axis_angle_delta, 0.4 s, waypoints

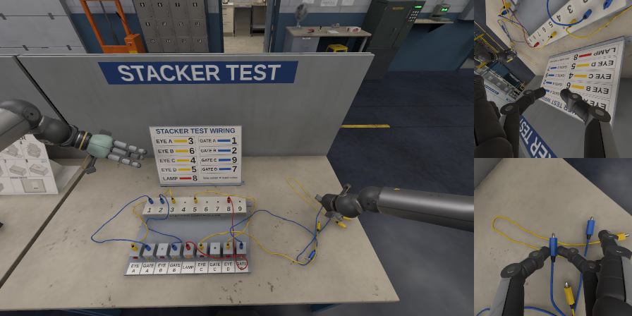R 571 -392 64, 53 -13 -84, -53 -82 -21, 9, tips 0 -14 144, 23 79 145, 0 13 146, -23 88 141. L 614 364 315, 22 -72 -65, 61 62 -49, 23, tips 0 21 145, 23 -102 129, 0 -19 147, -23 -99 133. Base. Head 0 45. Camera 136 0 790, 70 0 -71, 0 -100 0

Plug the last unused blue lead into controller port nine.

right position: 0.3 6.2 2.6; rotation: 0.91 0.02 -0.42 17.5; gripper: 0.0; thumb: 0.0 0.6 -0.2; index: 0.0 0.0 0.0; middle: 0.0 -1.1 -0.4; ring: 0.0 -0.3 0.2
left position: 0.1 0.0 -0.1; rotation: 0.87 -0.42 0.27 0.1; gripper: 2.3; thumb: 0.0 0.0 0.0; index: 0.0 0.0 0.0; middle: 0.0 0.0 0.0; ring: 0.0 -0.3 -0.3
base: 0.0 0.0 0.0
